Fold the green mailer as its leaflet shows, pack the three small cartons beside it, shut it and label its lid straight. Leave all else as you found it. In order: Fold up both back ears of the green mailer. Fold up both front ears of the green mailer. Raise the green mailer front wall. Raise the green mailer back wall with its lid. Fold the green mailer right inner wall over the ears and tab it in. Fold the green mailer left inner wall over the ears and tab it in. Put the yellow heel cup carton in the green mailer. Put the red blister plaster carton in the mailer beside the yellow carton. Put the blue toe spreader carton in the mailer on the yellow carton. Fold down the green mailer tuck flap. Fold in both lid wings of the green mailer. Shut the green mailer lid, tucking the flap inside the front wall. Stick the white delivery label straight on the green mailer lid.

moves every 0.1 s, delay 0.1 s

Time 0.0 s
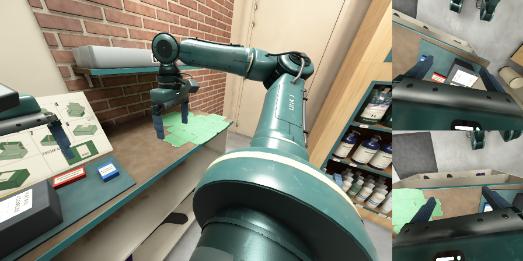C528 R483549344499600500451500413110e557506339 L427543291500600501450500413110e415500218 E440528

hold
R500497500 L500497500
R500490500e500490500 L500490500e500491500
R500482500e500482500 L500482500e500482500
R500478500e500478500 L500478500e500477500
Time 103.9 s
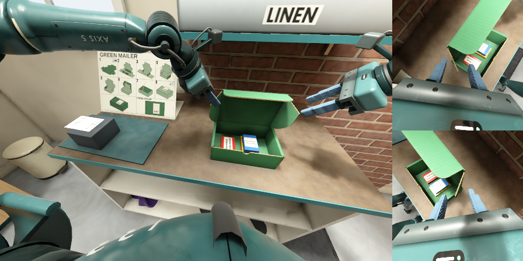C542 R578549333461579547545471585051e632525241 L516549346555579528507529405051e414508309 E510542

R503496512502456482500 L502497512508544517500
R504496512502455481508 L502496512509545517507
R505496512501454481500 L501496513508546517500
R506497513501455481500 L500496514508546517500
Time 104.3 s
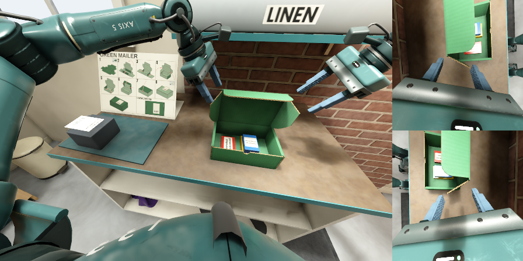C542 R580547338461590522477468592066e625520258 L516547351544590504443532425066e426513315 E510542

R504497509501467487500 L500497510506533512500
R502498504501485494500 L500498504503515505500
hold
hold
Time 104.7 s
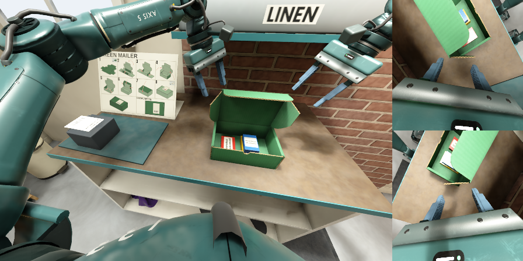C542 R581546341467594511447472580066e620517265 L516546354535594497420528447066e435513317 E510542

R497509506501500500494 L499508502501498500494
R493517512501499500500 L499516503501497500500
R489522511e496503508 L504522502501497500500
R487520505501500500509 L510521499501498500509
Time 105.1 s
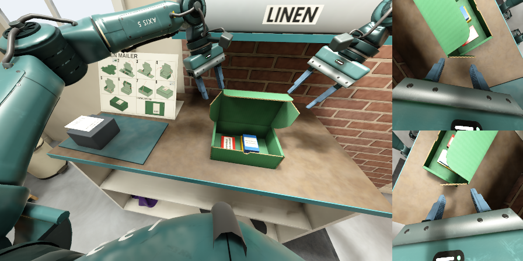C542 R579551344467594512447471580060e620519267 L516550354535594499421529445060e434514317 E510542

R482513500 L517514493
R477506499500500500503 L522507491500500500507
R477502499 L521502491
R480501499501500499495 L518501493501500500495
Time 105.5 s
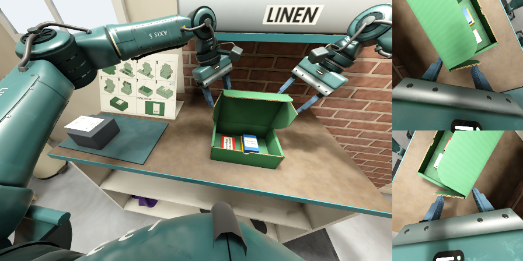C542 R570556344467594512446471579068e618519269 L524556351535594500422529445068e439516319 E510542

R486503498502500500500 L513502493502500499500
R490505496503500500500 L509505492503500499500
R494509492505500499500 L503510490506500499500e491496498
R495513488508501498496 L500513487508500499496
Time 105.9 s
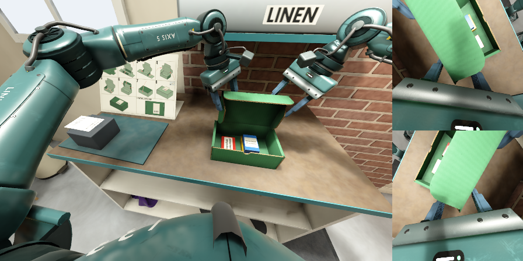C542 R565558342468593516446468578063e619520268 L528558348535593505422532446063e439515318 E510542

R497516485510501498500 L497516485510500498500
R498518485511500498500 L496519485510500498500
R500519487511500498500 L495520487511500498497
R501519488511500498496 L495521488511500498495
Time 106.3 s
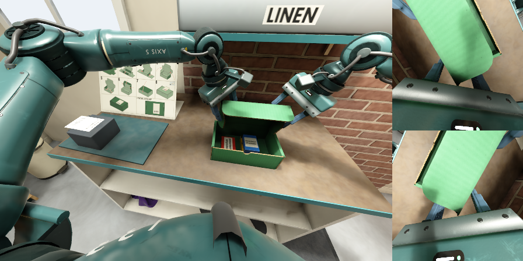C542 R564565336471591531445458572060e626524259 L527564342539590519424543452058e432514317 E510542

R502519490511500498500 L493521490510500499500
R503517491510500498500 L493520493509500499500
R504514494508500499500 L493517496508500500497
R505512496506500499500 L493514498507500500500
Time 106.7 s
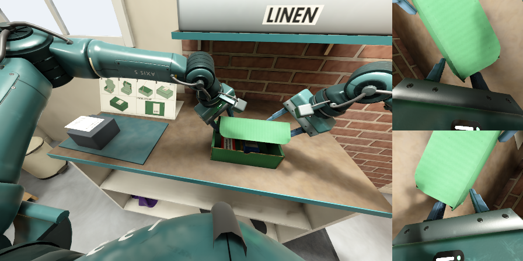C542 R565572333473586543444450566056e629527253 L525571339542586530425551458055e428515317 E510542

R504507497504500499500 L493509499
R503503498 L494506500501500500500
R502501499
L498503501500500501500
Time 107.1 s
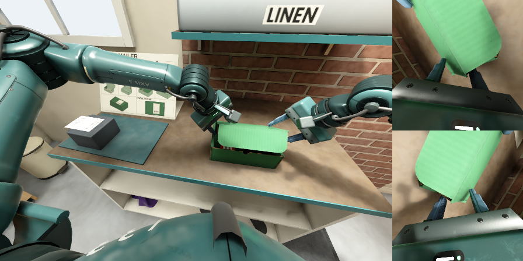C542 R567574331474584547443447563056e631529248 L523573338543584535425554461055e425516316 E510542

L499502501
hold
L498499502499499502500
L492484503493499507500
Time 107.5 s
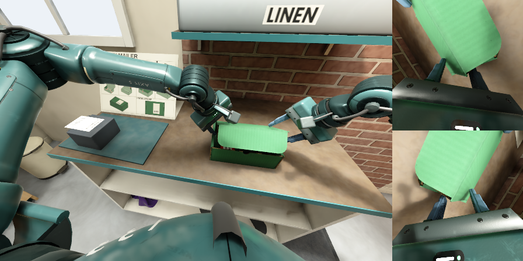C542 R567574331474584547443447563056e631529248 L522573338542584535425553461055e425515316 E510542

L487469503485497512511
R500501500500500500500 L492462500477490518500
R501499500500499500497 L502469495470480521525
R505491501500494502500 L517481485469468516500e559487500
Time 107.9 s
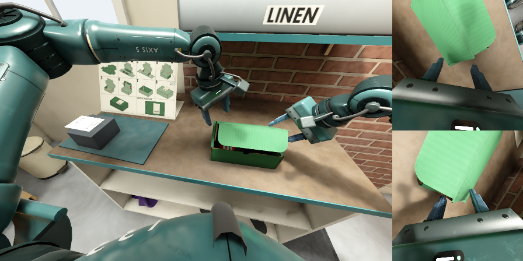C542 R567574332473584547443447563056e631529248 L520561338517598510424520438074e437508316 E510542

R508482506500487504500 L527493477473460509516e550495499
R510485522501480506500 L528503476482463504500e533500499
R511494540501475507500 L526509480490470500500
R511501549501472508500 L524512484495475499500
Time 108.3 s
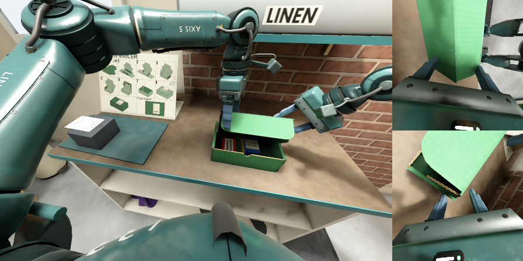C542 R570569338459582540435443550053e631530249 L529560330510599488460493409090e451507315 E510542

R501511546501471508500 L518510488497483499500
R490524541502472508500e469515555 L510507493499491499500
R477534535501476504500 L504505497499496500500
R459539524499484494500 L501505497
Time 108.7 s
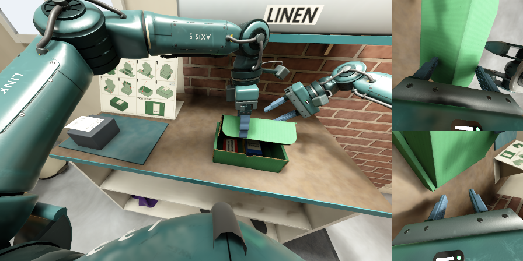C542 R567577357437576516426435519053e617536274 L536563326513598487481490402090e455507315 E510542

R446538511497492486500 L500504497500500500500
R449527500497497484500 L499504497
R464514494498500487500 L499504499503500499491
R483505495 L500510502512500498500
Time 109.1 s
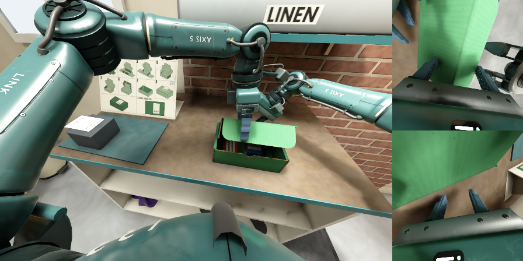C542 R548589359452587508414451515053e606536286 L536565325514598489481492402090e455507315 E510542

R495501498500500498500 L501514505520500496480
L501514508522500496500
L502511512519500496490e498486493
L502508514514500497491e502489494
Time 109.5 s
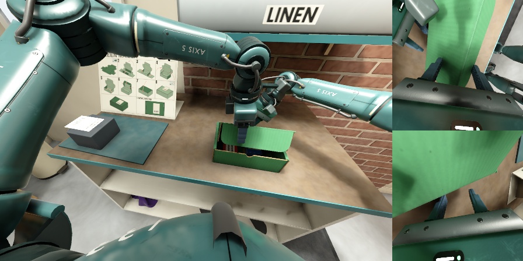C542 R546589358454588508413453515053e606535286 L536570328519597517482521404064e452502312 E510542

L502507513510500498489e503494497
L502506512508500499500
L502507509507500499496
L501509505505500499500
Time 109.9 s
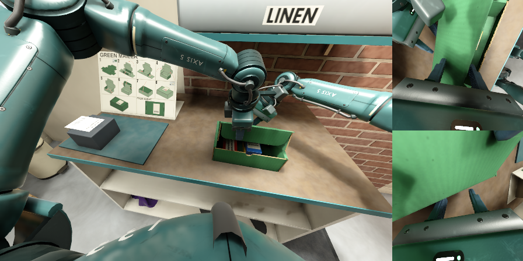C542 R546590358454588508413453515053e606535286 L537572332521593529482533407052e453500311 E510542

L500510501
hold
hold
hold
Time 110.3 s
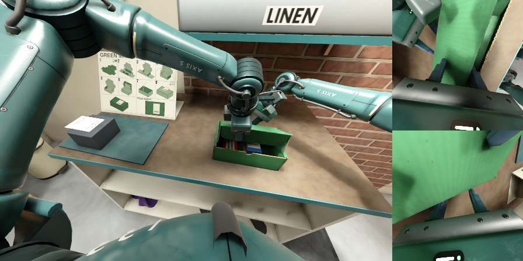C542 R546590358454588508413453515053e606535286 L537574333522592532483536409052e454500311 E510542

L499506497495500501500
L498508494491500502506
L498508489486500503500
R502500501 L497506486481500504517
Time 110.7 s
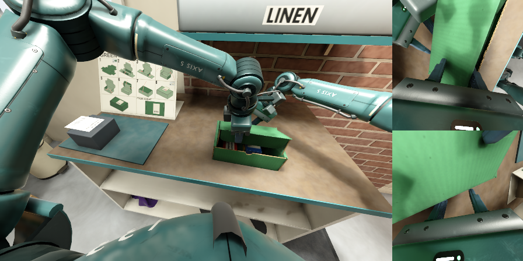C542 R546590358453588508413453515053e606535286 L537575330520595523482527406060e453502313 E510542

R514498503501500503500 L498505486475500505500
R528494505500502507493 L498504488472500505507
R538487504496508512500 L499504489473500505500
R540480500491514516485 L499503492476500504500
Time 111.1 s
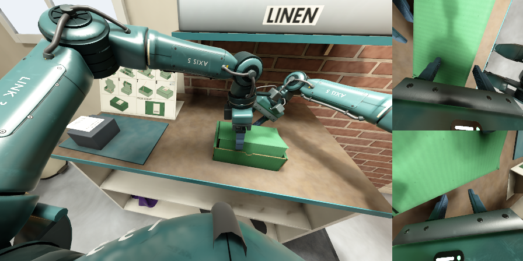C542 R554588360448585509417447517046e608537284 L536576326515599494481497402076e454509316 E510542

R540475495485521519500 L500504494480500503500
R538472492481525520487 L500505497484500503500
R530474487477526519500e518496480 L500507498488501502500e507511501
R523478483474525517490 L500507498491501501500e507510501
